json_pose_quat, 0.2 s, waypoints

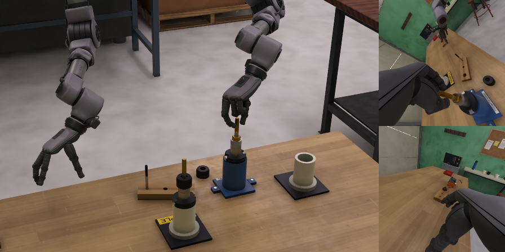R 562 -152 125, 36 9 -93, 49 -86 10, 96, tips 15 -12 123, 26 105 124, 5 106 125, -16 106 122, -40 102 103. L 394 335 230, 21 8 -97, -54 84 -5, 21, tips 15 -29 124, 22 -65 126, 5 -65 125, -11 -40 64, -27 -38 58. Camera 2002 294 1112, -87 -5 -49, -6 100 0
{"right": {"position": [0.562, -0.152, 0.125], "rotation": [0.003, 0.947, 0.260, 0.190], "gripper": 0.096, "thumb": [0.015, -0.012, 0.123], "index": [0.026, 0.105, 0.124], "middle": [0.005, 0.106, 0.125], "ring": [-0.016, 0.106, 0.122], "little": [-0.040, 0.102, 0.103]}, "left": {"position": [0.394, 0.335, 0.230], "rotation": [0.115, -0.281, 0.953, 0.008], "gripper": 0.021, "thumb": [0.015, -0.029, 0.124], "index": [0.022, -0.065, 0.126], "middle": [0.005, -0.065, 0.125], "ring": [-0.011, -0.040, 0.064], "little": [-0.027, -0.038, 0.058]}}

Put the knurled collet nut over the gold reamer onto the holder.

{"left": {"thumb": [0.015, -0.028, 0.124], "ring": [-0.011, -0.040, 0.066], "little": [-0.027, -0.038, 0.059]}}
